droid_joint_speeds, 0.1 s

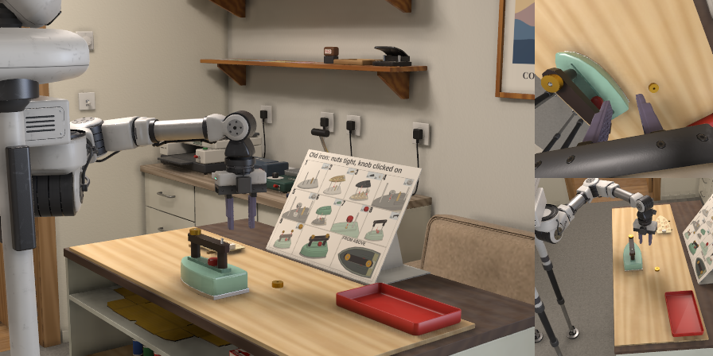R joints -60 97 82 111 81 94 61, 699 34 154, 1 -1 -100, 93 -38 1, 37. Torso joints 652. Base. Camera -355 -1483 580, 59 79 -17, 80 -60 0

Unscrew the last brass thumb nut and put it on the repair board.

[-0.59, -0.03, -0.22, 0.34, -0.10, 0.15, 0.82, 0.66, 0.000, 0.000, 0.000, 0.00]
